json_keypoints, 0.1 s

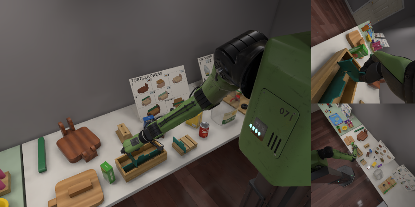R 327 -527 844, 16 -47 -87, 98 17 8, 0, tips 15 39 125, 24 53 127, 6 55 125, -10 41 61. Base. Camera 399 194 1668, -24 -77 -59, -95 32 -3
{"arm": {"points": [308.5, -470.7, 948.3, 317.2, -528.9, 843.2, 337.0, -525.5, 844.9], "thumb": [14.5, 38.9, 125.4], "index": [24.2, 52.9, 126.5], "middle": [6.2, 55.2, 124.9], "ring": [-10.1, 40.9, 60.8]}, "base": [0.0, 0.0, 0.000]}

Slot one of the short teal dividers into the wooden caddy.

{"arm": {"points": [308.7, -468.9, 940.6, 317.8, -528.0, 836.1, 337.6, -524.5, 837.8], "thumb": [16.0, 46.8, 123.3], "index": [23.8, 48.9, 125.1], "middle": [5.8, 51.9, 123.0], "ring": [-10.1, 41.0, 60.7]}, "base": [-0.1, 0.0, 0.000]}
